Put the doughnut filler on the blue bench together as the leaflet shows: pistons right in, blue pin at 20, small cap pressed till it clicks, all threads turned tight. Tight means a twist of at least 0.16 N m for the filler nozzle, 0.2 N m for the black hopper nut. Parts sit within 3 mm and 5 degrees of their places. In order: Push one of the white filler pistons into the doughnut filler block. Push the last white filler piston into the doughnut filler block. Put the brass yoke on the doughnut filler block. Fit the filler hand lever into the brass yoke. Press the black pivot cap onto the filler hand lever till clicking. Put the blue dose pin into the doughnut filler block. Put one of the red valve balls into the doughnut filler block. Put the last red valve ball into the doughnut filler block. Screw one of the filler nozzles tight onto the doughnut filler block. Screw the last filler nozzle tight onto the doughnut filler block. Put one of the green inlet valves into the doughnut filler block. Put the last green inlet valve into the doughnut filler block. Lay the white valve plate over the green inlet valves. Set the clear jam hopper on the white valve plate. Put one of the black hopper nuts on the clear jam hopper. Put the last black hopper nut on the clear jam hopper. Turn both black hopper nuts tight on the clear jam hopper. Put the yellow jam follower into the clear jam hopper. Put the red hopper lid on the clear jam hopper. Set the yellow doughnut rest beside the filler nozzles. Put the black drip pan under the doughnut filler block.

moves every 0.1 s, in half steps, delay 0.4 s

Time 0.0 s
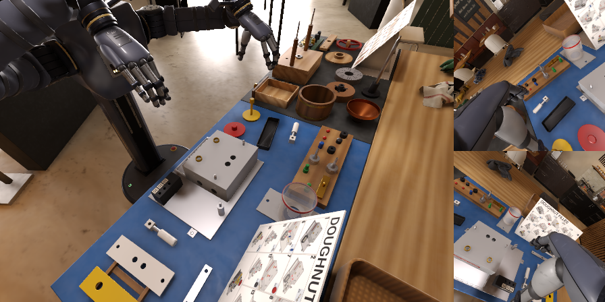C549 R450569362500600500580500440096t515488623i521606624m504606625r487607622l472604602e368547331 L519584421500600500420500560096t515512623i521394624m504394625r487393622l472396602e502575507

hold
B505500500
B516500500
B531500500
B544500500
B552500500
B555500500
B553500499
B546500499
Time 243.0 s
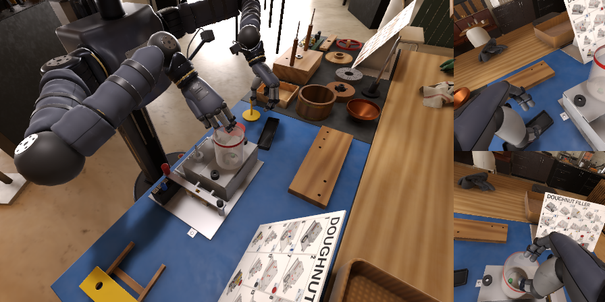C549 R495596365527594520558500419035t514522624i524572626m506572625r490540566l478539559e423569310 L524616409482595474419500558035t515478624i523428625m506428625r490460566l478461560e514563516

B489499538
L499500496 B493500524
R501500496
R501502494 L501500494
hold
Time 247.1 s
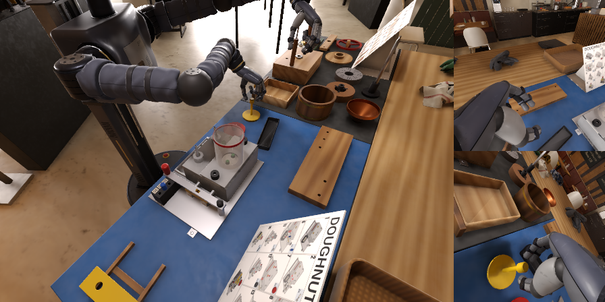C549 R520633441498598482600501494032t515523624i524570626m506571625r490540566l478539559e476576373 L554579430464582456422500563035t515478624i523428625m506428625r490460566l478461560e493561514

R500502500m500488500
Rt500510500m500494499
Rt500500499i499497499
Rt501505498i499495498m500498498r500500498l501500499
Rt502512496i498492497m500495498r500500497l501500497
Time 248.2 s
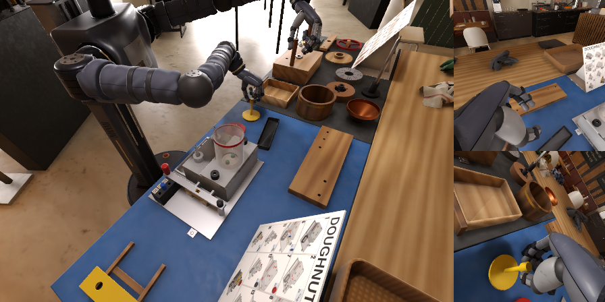C549 R520635441498598482600501494012t515532624i524560626m507559624r490540563l479539557e476578373 L554579430464582456422500563035t515478624i523428625m506428625r490460566l478461560e493561514

R491416469500494500500t501511497r500501497l500501498
R487402456500494500500
R483392447500494500500e476442441
R483388441500492500500t501513497i498492497m500495498r500501499l500501499e470440440
R480388434500490500500t502514496i498491497e463444436
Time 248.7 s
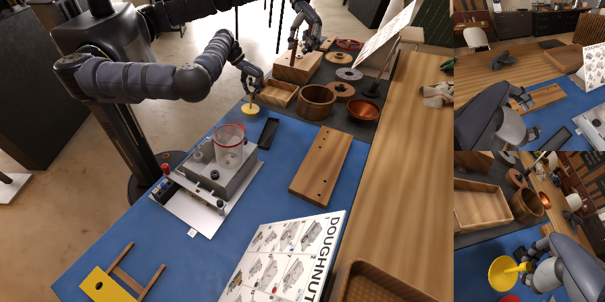C549 R519622438499598482600500496012t515531624i524559626m506558625r490540559l479539553e475572370 L555579430464582456422500563035t515478624i523428625m506428625r490460566l478461560e493561514

R477396427500490502500t502516495i498490496m500494497r499501499l500501499
R476412417500492502500r499501499l500501499
R474432408500492502500
R471456401500492500500t501513496i499491497m500496498r500501499
R470478397500492500500t501511497i499492498e431508417
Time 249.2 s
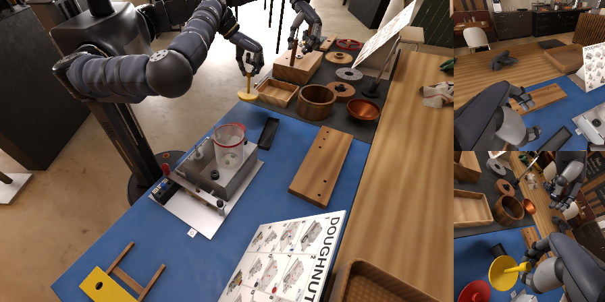C549 R514592422501598483600500504012t515532624i524559626m506558625r490542557l478541552e468557354 L554579430464582456422500563035t515478624i523428625m506428625r490460566l478461560e493561514

R467488390500492502500m500497499e420516416
R466490386500492502500e412524419
R468490388500494500500e411524431
R470486397500494500500m500496498e413522441
R473486410500494500500e422518456
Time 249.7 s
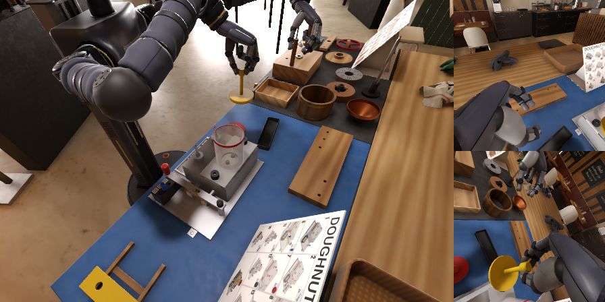C549 R506578395502599483599500512012t515532624i524559626m506559625r490543556l478542551e452554332 L554578430464582456422500563035t515478624i523428625m506428625r490460566l478461560e493561514

R476492423498496502500
R484506445498496502500
R491522469
R497528487
R501528496500500500500
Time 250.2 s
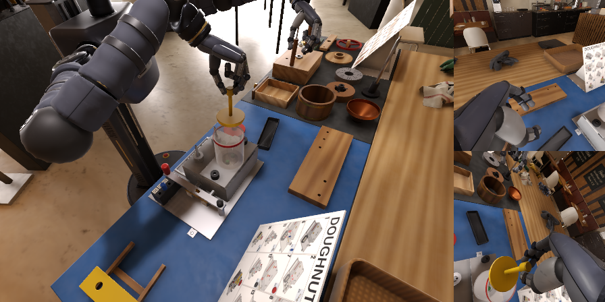C549 R498575367504599483598500518012t515532624i524559626m506559625r490543556l478542551e428560314 L554578430464582456422500563035t515478624i523428625m506428625r490460566l478461560e493561514

R500518500
hold
hold
hold
R500500500502500498500
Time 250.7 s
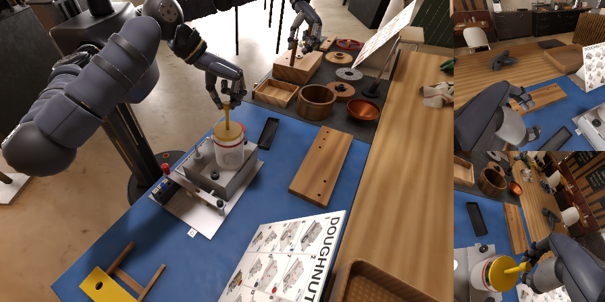C549 R496581360503598483598500520012t515532624i524559626m506559625r490543556l478542551e419564310 L554579430464582456422500563035t515478624i523428625m506428625r490460566l478461560e493561514

R500502500507500495500
R500506500507500495500
R500508500505500497500
R500510500
R500510500
R500510500
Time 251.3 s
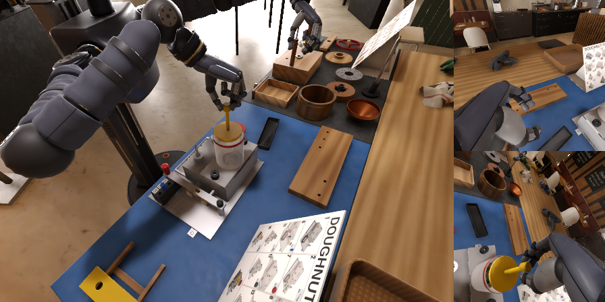C549 R496582360505599485598498520012t515532624i524559626m506559625r490543556l478542551e418565310 L555579430464582456422500563035t515478624i523428625m506428625r490460566l478461560e493561514

R500510500
R498510500t502511497i498492497
R498510502
R500508502
R500504500
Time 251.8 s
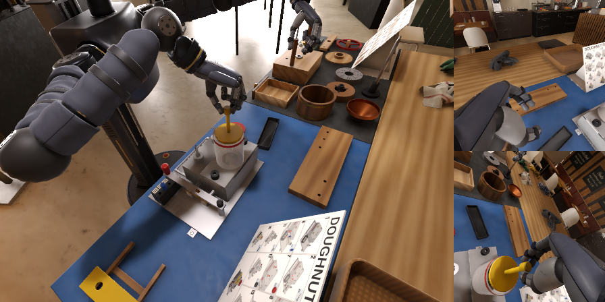C549 R496585360506599487598497520012t515532624i524559626m506559625r490543556l478542551e416566309 L554579430464582456422500563035t515478624i523428625m506428625r490460566l478461560e493561514

hold
hold
R500518500
R500538500
R500552500
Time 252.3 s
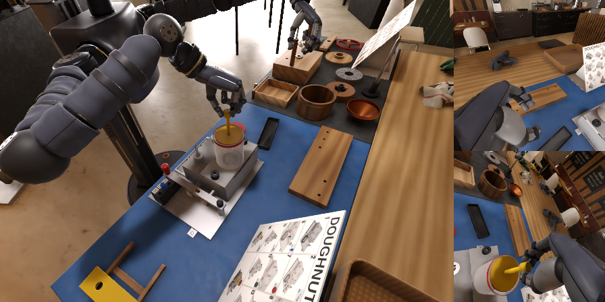C549 R496587361506599487598497520012t515531624i524559626m506559625r490543556l478542551e415567309 L554578430464582456422500563035t515478624i523428625m506428625r490460566l478461560e493561514

R500562502
R500564500
R498560500
R498548502
R500536502
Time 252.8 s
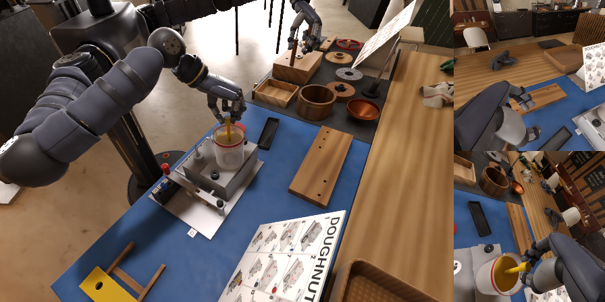C549 R496594360506599487598497520012t515531624i524559626m506559625r490543556l478542551e414570308 L554578430464582456422500563035t515478624i523428625m506428625r490460566l478461560e493561514

R500524500
R500516500
hold
hold
hold
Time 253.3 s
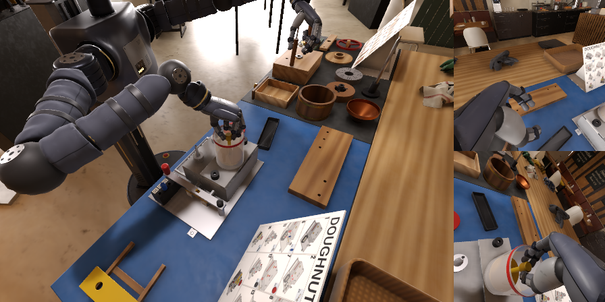C549 R496609361506599487598497520012t515531624i524559626m506559625r490543556l478542551e411574308 L554578430464582456422500563035t515478624i523428625m506428625r490460566l478461560e493561514

Rt502508498i499494498m500497499
R500500500t501503499i500498499m500499499
Rt500499500i500501500m500501500
Rt500498500i500502500m500502500
Rt500497500i499503500m500504500
R500498500t500496500i500504500m500505500
Rt500496500i500506500m500508501r500498504l500498504
Rt500499500m500509501r500499504l500499503
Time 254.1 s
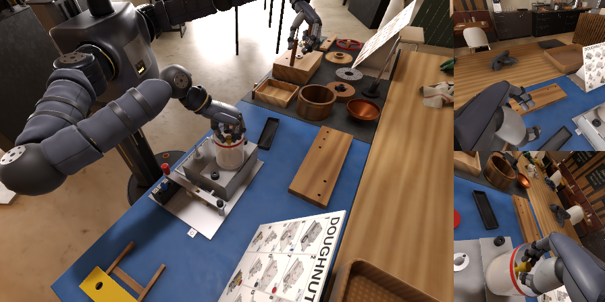C549 R496611361506599487598497520015t515530624i524561626m506559624r490543556l478542551e411574307 L554578430464582456422500563035t515478624i523428625m506428625r490460566l478461560e493561514

R502492500i500502499m500509502r500498507l501498506
R504484501m500509502l501500503e504490499
R504476501m500508502r500499505l500500503e504488499
R502468500t500496500i500505500m500512501r500500502l500500502e505490503
R502460500t500495500m500512500r500500502e506488501
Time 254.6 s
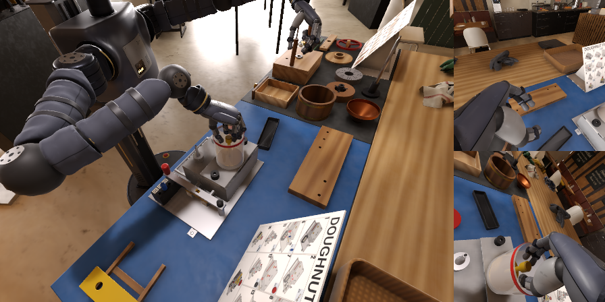C549 R496611361506599487598497520024t515526624i524567626m506563624r490541560l478541554e410574307 L554578430464582456422500563035t515478624i523428625m506428625r490460566l478461560e493561514

R501456504m500502500
R501468523502500500500m500496500l501500501
R503488542
R505502552502500502500l500499501
R505510559
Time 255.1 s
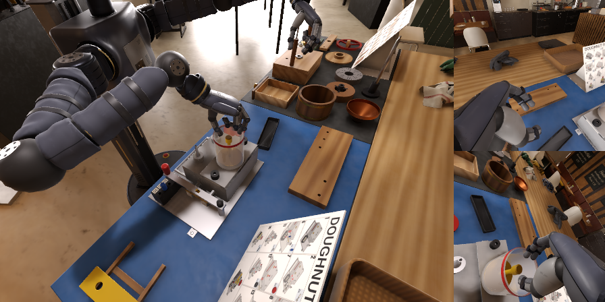C549 R496602361506599487598496520037t515523624i524571625m506578625r490540565l478540558e411572308 L555579430464582456422500563035t515478624i523428625m506428625r490460566l478461560e493561514

R504514562504500501500
R503512568
R505508579504500501500e565494529
R506508592505498503500e575488539
R507522596505500503500e580502547
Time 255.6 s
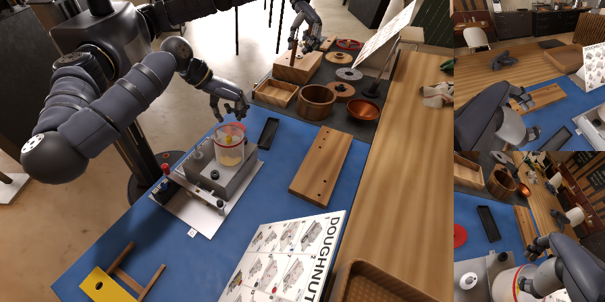C549 R497601374505599489598497520036t515522624i524572625m506573625r490540566l478539560e421570310 L555579430464582456422500563035t515478624i523428625m506428625r490460566l478461560e493560514

R506544594505500503500e576516552
R505574585506500501500
R504596573506500501500
R502604562508500502500
R503600552506500501500
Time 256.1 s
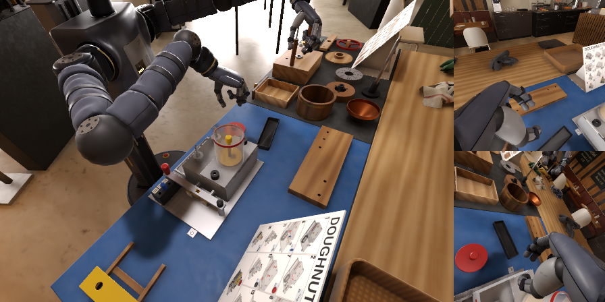C549 R499606398503600493598499520036t515522624i524572625m506573625r490540566l478539560e440570320 L554579430464582456422500563035t515478624i523428625m506428625r490460566l478461560e493561514

R502588537504500501500e517548526
R501574525504500501500
R500558510
R500542502
R500522500
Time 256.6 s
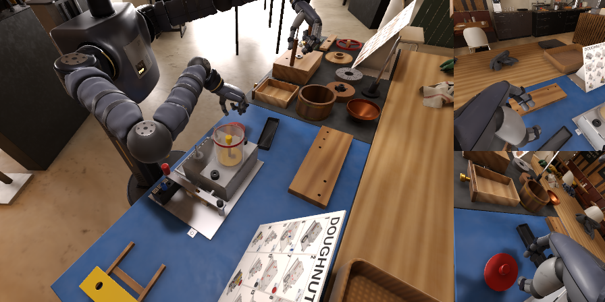C549 R500632416500600498598500520036t515522624i524572625m506573625r490540566l478539560e454584332 L554578430464582456422500563035t515478624i523428625m506428625r490460566l478461560e493561514

hold
R500500500
hold
hold
R500510498
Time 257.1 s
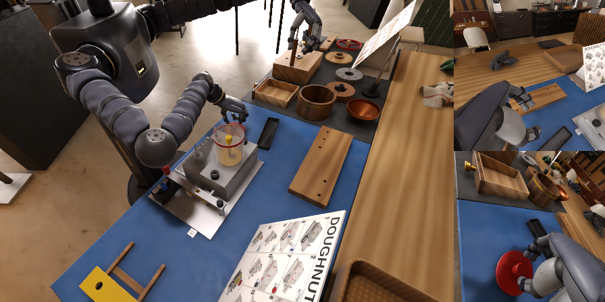C549 R500644418500600500598500520036t515522624i524572625m506573625r490540566l478539560e454592335 L554579430464582456422500563035t515478624i523428625m506428625r490460566l478461560e493561514

R500520500502498500500
R500524500
R502524500500500500500
R502520500
R500516502
hold
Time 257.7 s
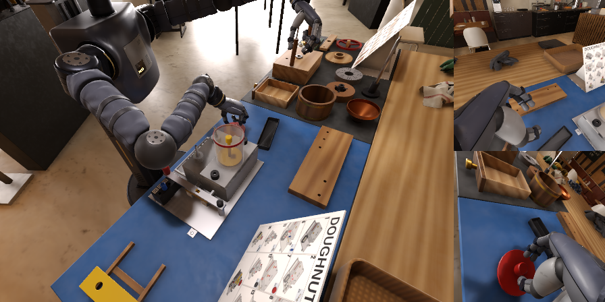C549 R500647418500600500598500520036t515522624i524572625m506573625r490540566l478539560e454593334 L554578430464582456422500563035t515478624i523428625m506428625r490460566l478461560e493561514

R500502500t500503500i500496500m500495500
Rt500511500i500489500m500488500
R500502500t500511500i500489500m500488500
Rt500509500i499495500m500494499
Rt500499500m500499499
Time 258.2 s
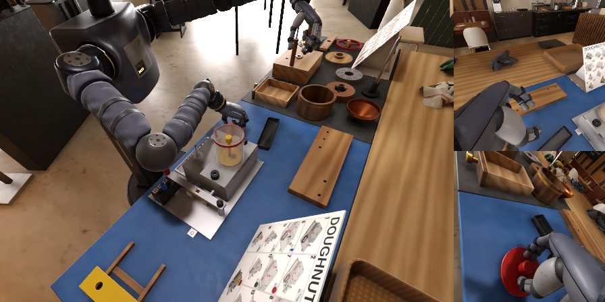C549 R500651418500600500598500520035t515522624i524572625m506573625r490540566l478539560e453596335 L554578430464582456422500563035t515478624i523428625m506428625r490460566l478461560e493561514

Rt501507498i499497499m500496498r500500499l501500499
Rt502514495i499493497m500492496r500500497l501500497
R498498500t502519494i499491497m500490496
R500494500t502518494r500500497l501501497
R500482500i498490497m499490496r500500497l501501497e504484499
R500470498r500500497
R499452494r500500497l500500498
